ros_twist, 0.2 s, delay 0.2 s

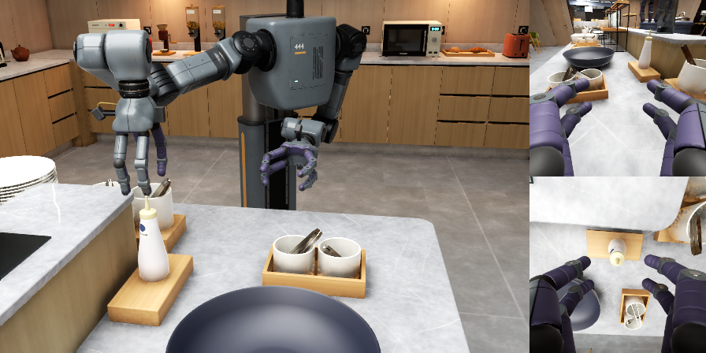R 506 -758 284, -1 0 -100, -77 64 1, 86, tips 22 -53 176, 22 52 176, -22 52 176, -22 -52 176. L 420 -324 158, 52 -82 -22, -85 -53 0, 92, tips 22 56 176, 22 -55 176, -22 -55 176, -22 55 176. Camera 1479 -1106 666, -77 52 -36, 57 82 -2

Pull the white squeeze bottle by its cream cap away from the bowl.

right_twist: {linear: {x: 0.000, y: -0.001, z: -0.017}, angular: {x: 0.00, y: 0.00, z: 0.00}}
right_gripper: {position: 0.073}
right_thumb: {thumb_x: 0.000, thumb_y: 0.051, thumb_z: 0.000}
right_index: {index_x: 0.000, index_y: -0.053, index_z: 0.001}
right_middle: {middle_x: 0.000, middle_y: -0.053, middle_z: 0.001}
right_ring: {ring_x: 0.000, ring_y: 0.053, ring_z: 0.001}
left_twist: {linear: {x: 0.000, y: 0.000, z: 0.000}, angular: {x: 0.00, y: 0.00, z: 0.00}}
left_gripper: {position: 0.092}
left_thumb: {thumb_x: 0.000, thumb_y: 0.000, thumb_z: 0.000}
left_index: {index_x: 0.000, index_y: 0.000, index_z: 0.000}
left_middle: {middle_x: 0.000, middle_y: 0.000, middle_z: 0.000}
left_ring: {ring_x: 0.000, ring_y: 0.000, ring_z: 0.000}
